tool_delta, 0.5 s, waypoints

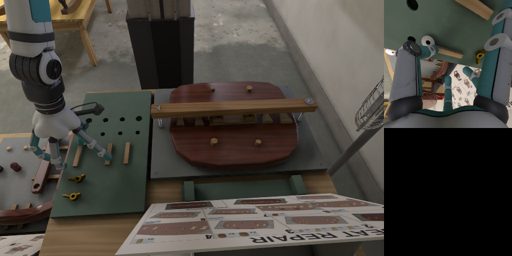R -332 548 344, -10 98 -18, -46 -21 -86, 72, tips 0 -43 146, 111 -36 131, 26 36 147, -26 36 147, -113 -36 129. Base. Camera 1435, 0 79 61, 100 -1 0

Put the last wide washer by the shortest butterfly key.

R496482506500500500501t500499500i503499497m500500500r500500500l501500500 B500500500
